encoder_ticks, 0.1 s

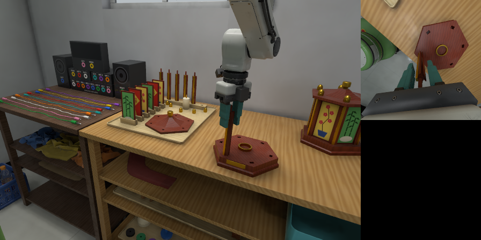R joints 111 94 -127 100 -92 52 -68, 487 -386 150, 0 0 -100, 84 -55 0, 34. Torso joints 530. Base. Camera -140 -537 415, 82 42 -39, 46 -89 3
3308,3121,600,3182,998,2645,1269,34,530,0,0,2048

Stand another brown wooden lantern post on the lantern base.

3309,3126,603,3186,1001,2647,1268,34,530,0,0,2048
